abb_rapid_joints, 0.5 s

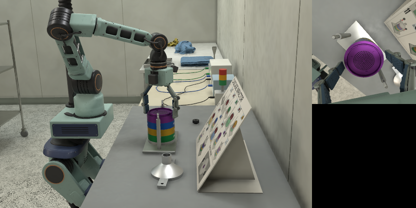R joints 98 43 97 120 -45 73 -44, 362 -163 985, 1 0 -100, 88 -47 1, 122. Torso joints 304. Base. Camera 501 -1590 1442, -10 95 -28, 99 10 -4
MoveAbsJ [98.4,42.9,97.2,120.4,-45.3,72.5,-43.8], vmax, fine, tool0;
g_MoveTo 122.5;
Set_torso [304.3];
Set_base [0.0,0.0,0.0];

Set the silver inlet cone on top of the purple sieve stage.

MoveAbsJ [100.9,43.5,98.8,109.1,-43.6,81.8,-53.1], vmax, fine, tool0;
